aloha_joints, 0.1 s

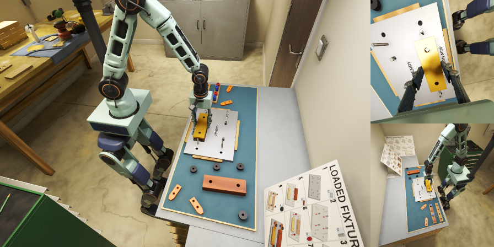R joints -14 23 -4 127 3 30 -83, 400 67 71, 0 0 -100, -100 0 0, 55. Torso joints 402. Base. Camera 550 -608 786, -23 66 -72, 96 25 -8
[-0.248, 0.395, -0.079, 2.219, 0.058, 0.529, -1.443, 0.40, 0.402, 0.000, 0.000, 0.000]

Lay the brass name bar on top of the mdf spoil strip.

[-0.249, 0.390, -0.079, 2.218, 0.058, 0.535, -1.442, 0.34, 0.403, 0.000, 0.000, 0.000]
